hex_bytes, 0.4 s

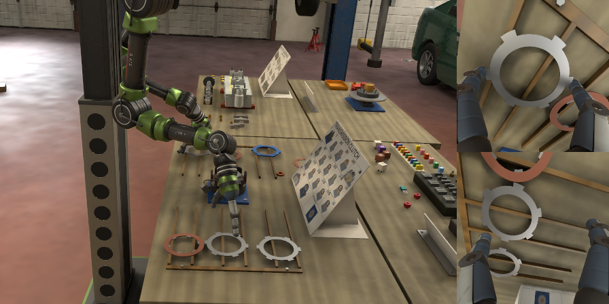R 33 758 1231, 0 100 -1, -36 0 93, 126, tips 0 -78 144, 12 88 140, -12 104 128. L -83 809 1884, 0 100 0, 90 0 44, 126, tips 0 69 146, 12 -78 144, -12 -104 128. Base. Camera 1650, 2 40 92, 100 -5 0

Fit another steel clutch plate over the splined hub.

80080080080080080000080080080080080080080080080080180374B800800800000800800800800800800800800800800800800
